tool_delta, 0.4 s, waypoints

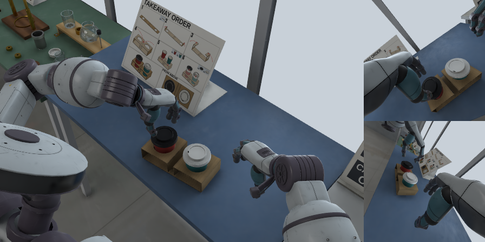R 182 919 650, -6 98 16, -33 -18 93, 94, tips 21 1 153, 30 115 154, 6 115 155. L -63 911 836, 2 100 3, -71 4 -70, 59, tips 22 -19 153, 30 -98 154, 6 -98 154. Base. Camera 1067, 0 73 68, 100 0 0

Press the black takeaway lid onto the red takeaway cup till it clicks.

R500500500500500500500t500500500i500500500m500500500 L451534469500500500504t500503500i500499500m500498500 B500500500
